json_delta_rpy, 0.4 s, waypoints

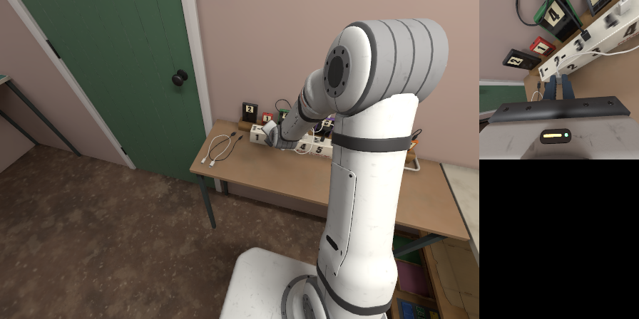R 603 226 122, 69 25 -67, -24 -80 -55, 11. Base. Camera -4 173 705, 59 19 -78, 30 -95 0

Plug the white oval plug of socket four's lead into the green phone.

{"arm": {"position": {"x": 59.9, "y": -33.8, "z": 68.8}, "rotation": {"roll": -18.1, "pitch": -22.2, "yaw": 8.3}, "grip": 0.05}, "base": {"forward": -0.1, "left": 0.0, "turn_left": 0.0}}
